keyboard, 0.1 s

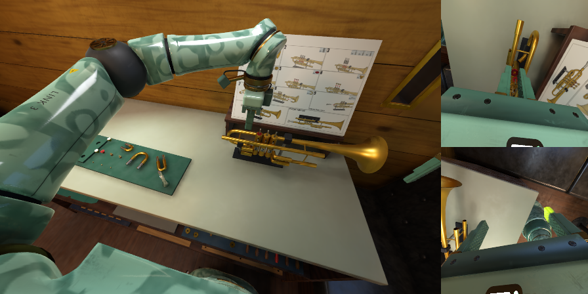R 423 283 109, 0 100 -1, 26 -1 -97, 110. L 90 308 376, -1 100 -1, 25 1 97, 14. Base. Head 15 48. Camera 523, 0 74 67, 100 0 0

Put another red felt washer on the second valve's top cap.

L> d23 r5 s2 x5
